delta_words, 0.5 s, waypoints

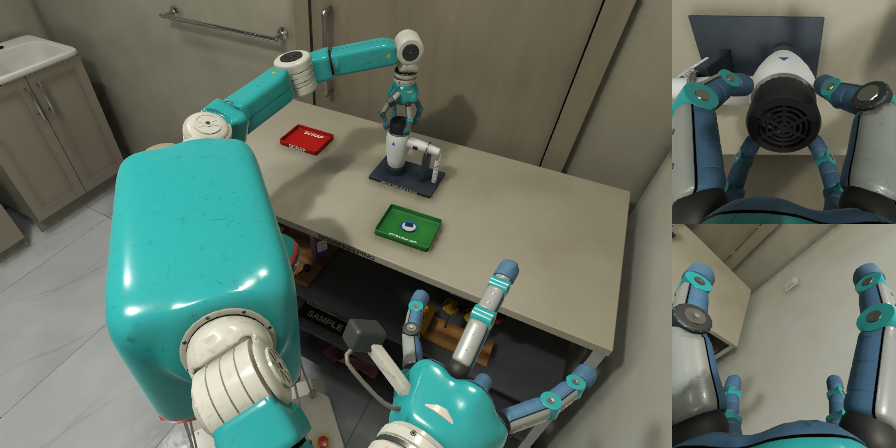R 134 327 204, 62 7 78, 78 -13 -61, 126, tips 0 -73 123, 72 0 123, 0 72 123, -72 0 123. L 176 619 1071, 0 100 0, -96 0 -27, 67, tips 0 40 123, 40 0 123, 0 -41 123, -40 0 123. Base. Camera 796, -1 69 73, 100 1 0

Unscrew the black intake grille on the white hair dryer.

R right 1 L down 1 near 1 tipaway 0 open 1t500500500i500500500m500500500r499500500 B500500499
